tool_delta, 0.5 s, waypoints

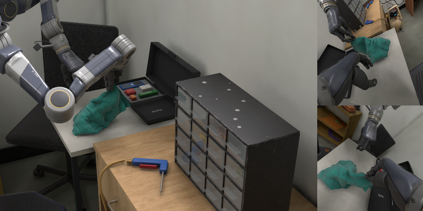R -183 861 1732, -2 100 3, -38 -4 92, 0, tips 13 48 123, 24 47 125, 6 62 124, -10 43 56, -22 42 51. L -345 913 1855, 0 100 0, -76 0 65, 40, tips 15 -19 125, 24 -74 126, 6 -74 126, -10 -40 66, -22 -39 59. Base. Camera 996, 0 48 88, 100 0 0

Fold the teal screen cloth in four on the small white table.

R460502540504499500500t503505498i498495498m501499500r500500500l501499501 L500500500500500500499t500499500i501500501m500500500r500500500l500500500 B500500500
